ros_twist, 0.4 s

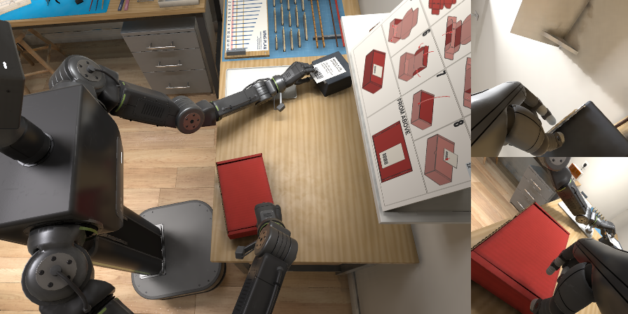R 434 -116 918, 0 0 -100, 4 100 0, 24, tips 12 14 105, 13 64 105, 6 36 63, -8 34 55, -18 33 50. L 716 371 876, 86 19 -47, -46 -10 -88, 5, tips 13 -26 104, 13 -52 105, 6 -37 62, -8 -34 55, -18 -32 50. Base. Camera 409 -300 1723, -2 44 -90, 98 -16 -10

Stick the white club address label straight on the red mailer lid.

right_twist: {linear: {x: -0.001, y: 0.000, z: 0.000}, angular: {x: 0.00, y: 0.00, z: 0.00}}
right_gripper: {position: 0.024}
right_thumb: {thumb_x: 0.000, thumb_y: 0.000, thumb_z: 0.000}
right_index: {index_x: 0.000, index_y: 0.000, index_z: 0.000}
right_middle: {middle_x: 0.000, middle_y: 0.000, middle_z: 0.000}
right_ring: {ring_x: 0.000, ring_y: 0.000, ring_z: 0.000}
right_little: {little_x: 0.000, little_y: 0.000, little_z: 0.000}
left_twist: {linear: {x: 0.002, y: 0.000, z: 0.000}, angular: {x: 0.02, y: 0.00, z: 0.00}}
left_gripper: {position: 0.000}
left_thumb: {thumb_x: -0.001, thumb_y: -0.011, thumb_z: 0.000}
left_index: {index_x: 0.003, index_y: 0.014, index_z: 0.000}
left_middle: {middle_x: 0.000, middle_y: 0.000, middle_z: 0.000}
left_ring: {ring_x: 0.000, ring_y: 0.000, ring_z: 0.000}
left_little: {little_x: 0.000, little_y: 0.000, little_z: 0.000}
cmd_vel: {linear: {x: 0.000, y: 0.000}, angular: {z: 0.000}}
